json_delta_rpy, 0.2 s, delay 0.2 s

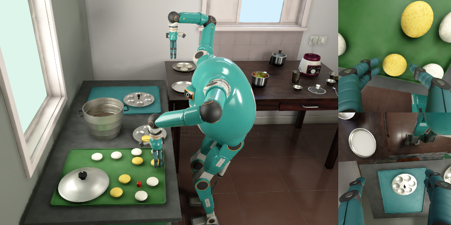R 245 -365 331, 0 0 -100, 0 100 0, 126, tips 0 -75 146, 12 74 147, -12 74 147. L 365 404 32, -1 0 -100, 18 -98 -1, 65, tips 0 41 146, 12 -40 146, -12 -40 146. Base. Camera 375 1651 1046, -5 -86 -51, -100 5 2

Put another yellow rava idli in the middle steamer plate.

{"left": {"grip": 0.50, "thumb": {"thumb_x": 0.0, "thumb_y": -4.2, "thumb_z": 0.0}, "index": {"index_x": 0.0, "index_y": 4.6, "index_z": 0.0}, "middle": {"middle_x": 0.0, "middle_y": 4.6, "middle_z": 0.0}}}
